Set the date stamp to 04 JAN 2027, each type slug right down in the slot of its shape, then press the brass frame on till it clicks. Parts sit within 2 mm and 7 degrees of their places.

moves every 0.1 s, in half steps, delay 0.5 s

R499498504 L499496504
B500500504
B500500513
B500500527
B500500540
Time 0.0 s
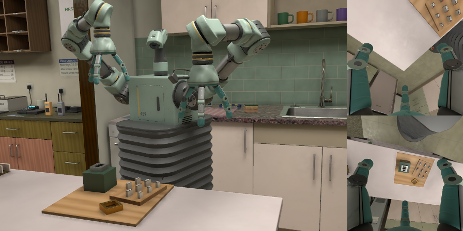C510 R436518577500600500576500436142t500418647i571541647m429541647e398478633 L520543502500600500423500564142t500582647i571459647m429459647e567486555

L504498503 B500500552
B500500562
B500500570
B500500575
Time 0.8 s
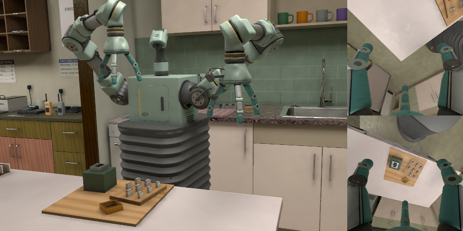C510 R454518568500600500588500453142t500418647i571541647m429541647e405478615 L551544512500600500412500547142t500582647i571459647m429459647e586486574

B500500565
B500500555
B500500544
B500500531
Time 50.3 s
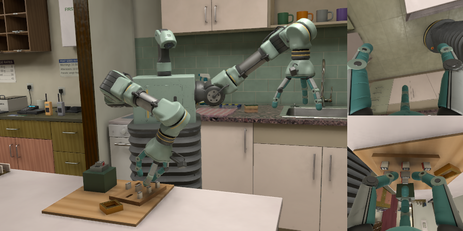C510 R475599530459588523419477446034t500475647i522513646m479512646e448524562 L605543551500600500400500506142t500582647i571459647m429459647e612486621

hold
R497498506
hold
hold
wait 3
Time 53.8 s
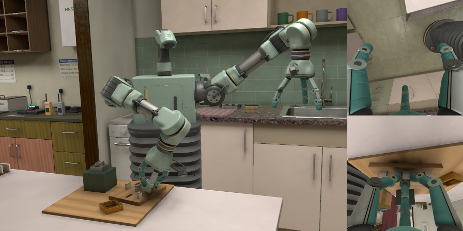C510 R475604530459588523419477446015t500483646i515511646m490505643e449528562 L605543551500600500400500506142t500582647i571459647m429459647e612486621

R456456519502528500500
R454460521502540500500
R452464522502548502500
R449466524500554502500
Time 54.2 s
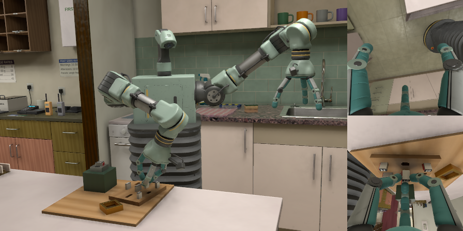C510 R471596532460588524418476448015t500483646i515510646m490505643e444521562 L605543551500600500400500506142t500582647i571459647m429459647e612486621

R449470526502556502500e431500503
R447472524502558500500
R447476524502556500500
R445478523502556500500
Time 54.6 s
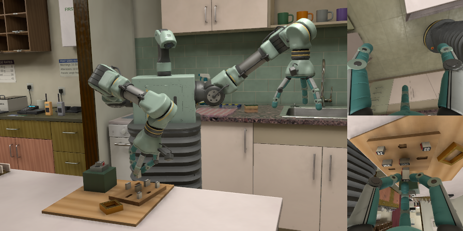C510 R465589535465588531410477464015t500483646i515510646m490505643e434516563 L605543551500600500400500507142t500582647i571459647m429459647e612486621

R445480527502556500500
R445480527502558500500
R443484527502556500500t500505498i497493498
R443488525502556500500
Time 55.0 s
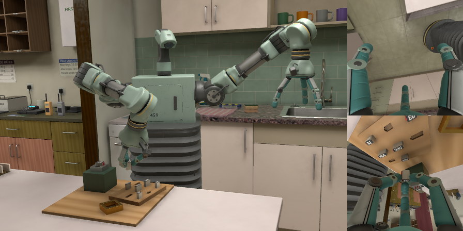C510 R455584539479588543403476501015t500483646i515510646m490505643e420516564 L605543551500600500400500506142t500582647i571459647m429459647e612486621

R441492527502554500500
R443494527502548498500
R443500527500540498500
R449508524500528500500
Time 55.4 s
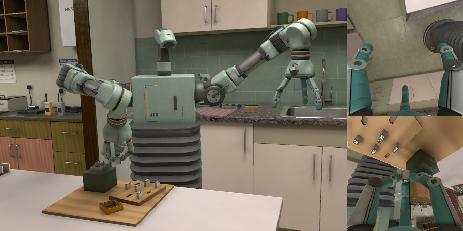C510 R447581543493587549408475531015t500483646i515510646m490505643e403517568 L605543551500600500400500506142t500582647i571459647m429459647e612486621

R458518521500518500500
R473520514
R487518508500504500500
R495510503
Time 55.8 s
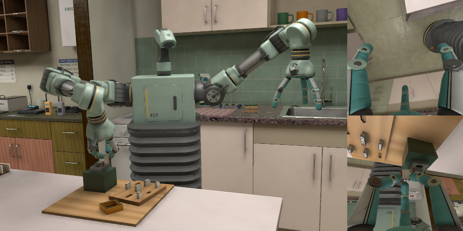C510 R436580548511587549424475561015t500483646i516509646m490505643e387520575 L605543551500600500400500507142t500582647i571459647m429459647e612486621

hold
hold
hold
Ri495494497
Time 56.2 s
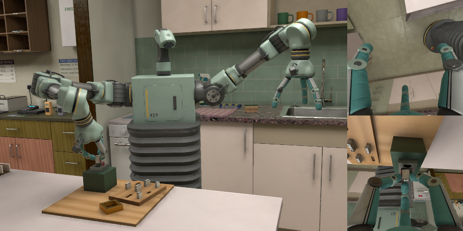C510 R431583551515587548430475567015t500483646i516509646m490505643e380522579 L605543551500600500400500506142t500582647i571459647m429459647e612486621

hold
hold
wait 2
R500498502
hold
